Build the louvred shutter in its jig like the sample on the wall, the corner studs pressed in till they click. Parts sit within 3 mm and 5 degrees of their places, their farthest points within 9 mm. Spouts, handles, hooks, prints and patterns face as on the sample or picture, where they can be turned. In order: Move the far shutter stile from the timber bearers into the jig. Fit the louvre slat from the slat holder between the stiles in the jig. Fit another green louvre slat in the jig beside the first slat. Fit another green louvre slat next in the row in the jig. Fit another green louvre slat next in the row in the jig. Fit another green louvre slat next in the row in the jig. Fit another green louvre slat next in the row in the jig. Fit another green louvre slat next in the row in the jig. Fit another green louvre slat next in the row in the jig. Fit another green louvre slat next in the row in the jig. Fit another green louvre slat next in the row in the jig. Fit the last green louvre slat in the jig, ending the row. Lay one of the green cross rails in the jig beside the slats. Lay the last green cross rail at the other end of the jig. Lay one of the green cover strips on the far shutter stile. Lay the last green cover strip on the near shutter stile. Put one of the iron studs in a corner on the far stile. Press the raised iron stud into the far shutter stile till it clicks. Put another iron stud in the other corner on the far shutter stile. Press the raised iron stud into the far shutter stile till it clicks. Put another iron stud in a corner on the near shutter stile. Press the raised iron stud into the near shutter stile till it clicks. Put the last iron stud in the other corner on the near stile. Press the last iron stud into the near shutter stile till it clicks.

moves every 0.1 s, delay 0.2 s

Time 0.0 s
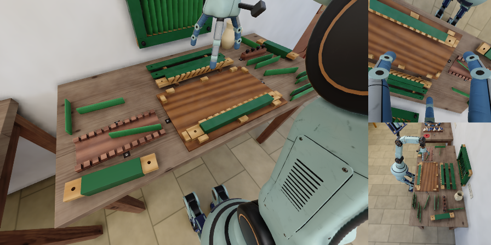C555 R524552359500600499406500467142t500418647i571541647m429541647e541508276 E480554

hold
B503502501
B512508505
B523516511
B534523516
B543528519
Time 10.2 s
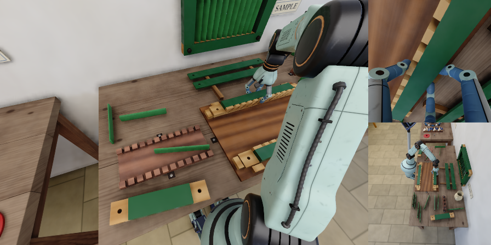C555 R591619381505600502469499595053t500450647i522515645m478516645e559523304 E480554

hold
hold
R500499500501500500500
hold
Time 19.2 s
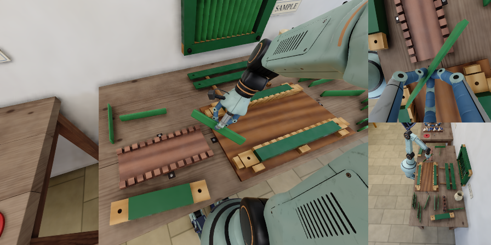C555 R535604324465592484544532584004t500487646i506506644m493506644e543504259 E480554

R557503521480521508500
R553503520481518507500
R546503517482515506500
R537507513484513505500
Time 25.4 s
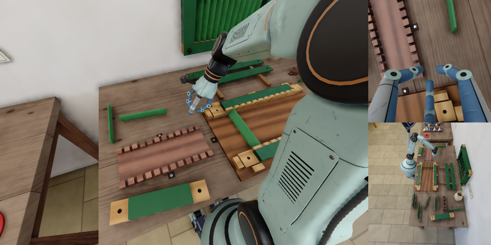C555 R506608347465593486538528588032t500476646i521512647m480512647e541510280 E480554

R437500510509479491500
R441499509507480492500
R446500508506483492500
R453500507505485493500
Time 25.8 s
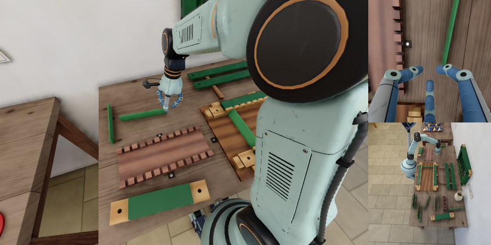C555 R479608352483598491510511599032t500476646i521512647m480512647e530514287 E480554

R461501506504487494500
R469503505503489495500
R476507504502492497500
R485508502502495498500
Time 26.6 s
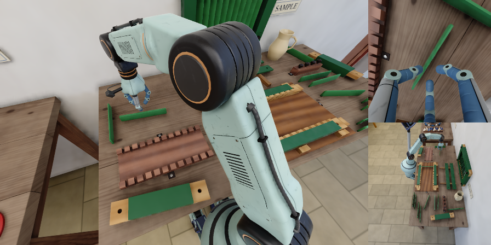C555 R452612357501600498478502598032t500476646i521512647m480512647e510528297 E480554

hold
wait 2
R501505500
R501510500501500500500
R500516499
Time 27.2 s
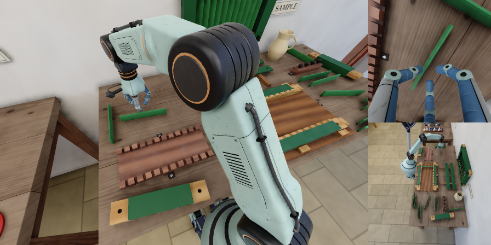C555 R451612357501600498478502598032t500476646i521512647m480512647e509528297 E480554

R500520499
R500520500
R500517500
R500513500
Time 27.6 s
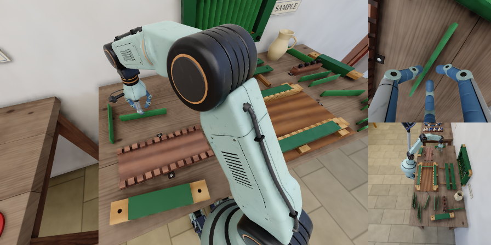C555 R452619357501600498478502598032t500476646i521512647m480512647e509529298 E480554

R500508500
R500504500
hold
hold
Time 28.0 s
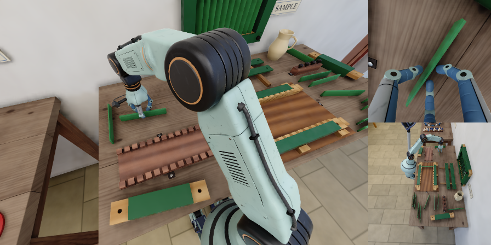C555 R452624357501600498478502598032t500476646i521512647m480512647e508530299 E480554

Rt500505500i495497500m505496500
Rt500511500i490494500m511493500
Rt500511500i490494500
Rt500502499i496498498m504498498
Rt500506497i491495495m509495495
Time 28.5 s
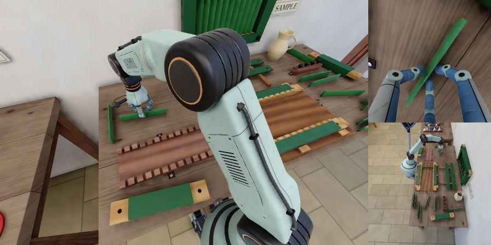C555 R452625357501600499478502598022t500481646i517509647m484509647e508531299 E480554

Rt500511494i487493492m513492491
Rt500513494i486492492m515491491
R500496500
R500490500
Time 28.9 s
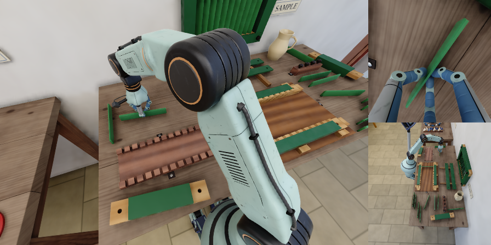C555 R452625357501600499478502598006t500486645i508506644m493506644e508531299 E480554

R501481499m510492493
R502474499
R509466499499503502500
R521464499498507503500
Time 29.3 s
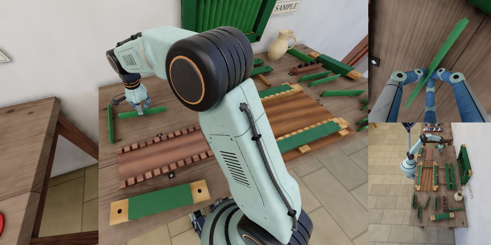C555 R452620357501600499478502598004t500487645i506505643m494505644e509529298 E480554

R540475497496512505500
R555490496495516508500
R563497495494518509500
R564499494493518509500
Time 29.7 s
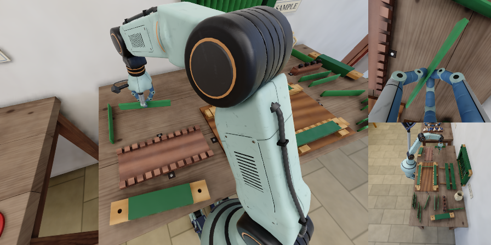C555 R461607356495600496488503599004t500487645i506505643m494505644e518522293 E480554

R564500494492518508500
R564500495491519507500
R564501495490518507500
R563501495490518507500
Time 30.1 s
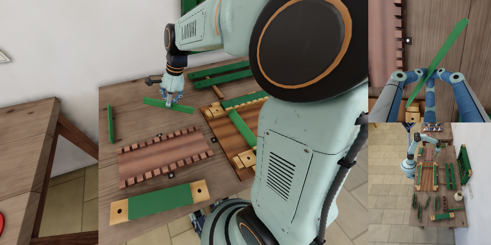C555 R488606353479597490515513598004t500487645i506505643m494505644e534512285 E480554

R563501495490517506500
R564501495489517506500
R563501495488517506500
R564501495486516505500
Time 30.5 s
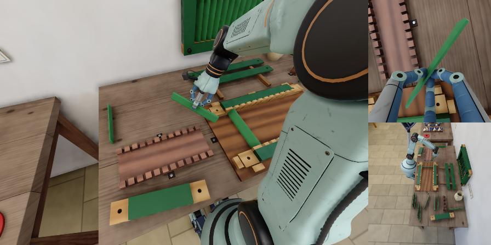C555 R516606350464592484538530587004t500487645i506505643m494505644e542510282 E480554

R563501496486515505500
R564501496486516505500
R563502495485515504500
R562502495485513504500
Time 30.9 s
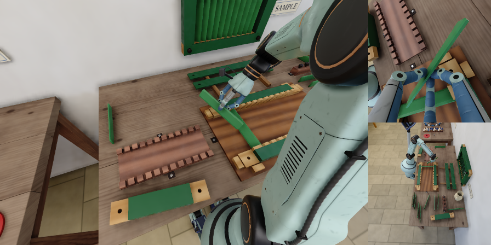C555 R543606347450584479554550568004t500487645i506505643m494505644e551512287 E480554

R557502496485512504500
R551502496486511504500
R544504496488509503500
R536506495490508502500
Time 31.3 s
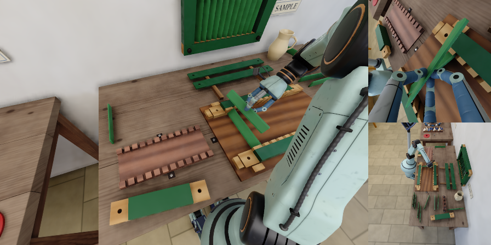C555 R570606345438574474562566542004t500487645i506505643m494505644e565519297 E480554

R521511495492506501500
R508515495495503501500
R501513496497501500500
R498508498
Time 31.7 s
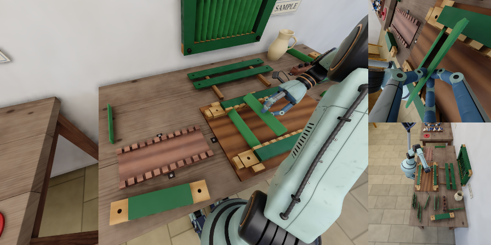C555 R585608342432567472563574524004t500487645i506505643m494505644e576526302 E480554

R498504499
hold
hold
hold
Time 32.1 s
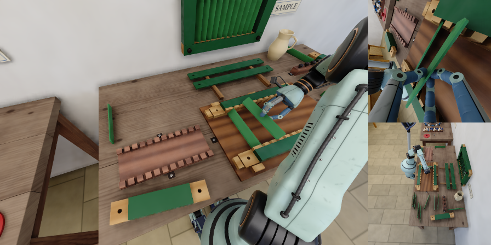C555 R585612341431566471563575521004t500487645i506505643m494505644e577527304 E480554

hold
R498502499500500501500
R496504497
R496505497
R496505499500499500500
R496504501
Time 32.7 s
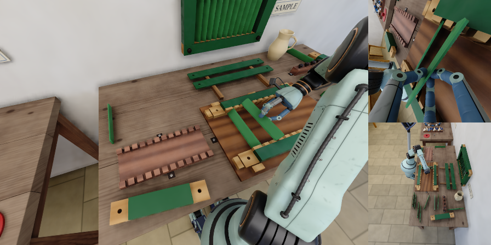C555 R583613340431566471562575521004t500487645i506505643m494505644e577527304 E480554

R496503501501501500500
R497502500502502501500
R497502498502503501500
R496505497502502500500
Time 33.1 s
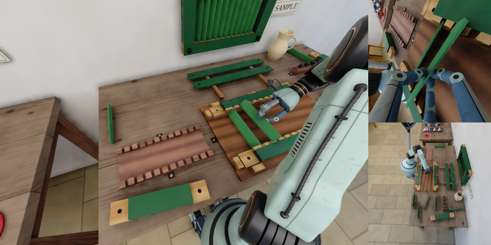C555 R582615340430566471562575522004t500487645i506505643m494505644e576527304 E480554

R494507496501501500500
R492508496
R491510496
R490511496
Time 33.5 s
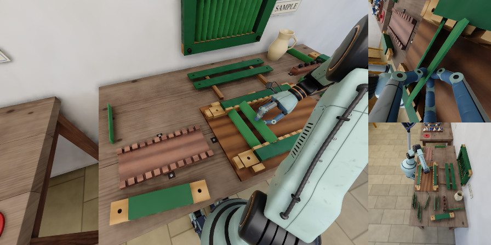C555 R580617339429566475562575522004t500487645i506505643m494505644e576526303 E480554

R490511496
R493508497
R495505498
hold
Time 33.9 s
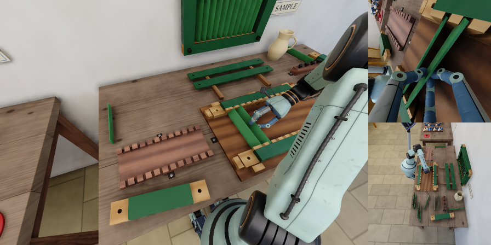C555 R575622337429566474562575521004t500487645i506505643m494505644e574526303 E480554

R499501500
hold
hold
hold
